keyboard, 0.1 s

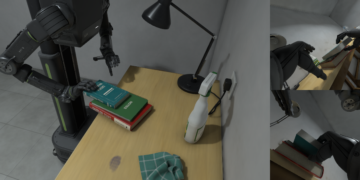R -178 574 751, 89 8 -45, 7 -100 -4, 37, tips 11 14 104, 14 63 105, 3 64 105, -10 65 102, -24 64 92. L -112 552 897, 26 53 -81, -16 85 50, 81, tips 13 11 103, 18 -88 105, 4 -89 105, -10 -90 102, -23 -86 87. Camera 629, 1 60 80, 100 -1 0

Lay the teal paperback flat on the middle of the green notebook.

R> a7 w4 j1 z6 little 1 2 0
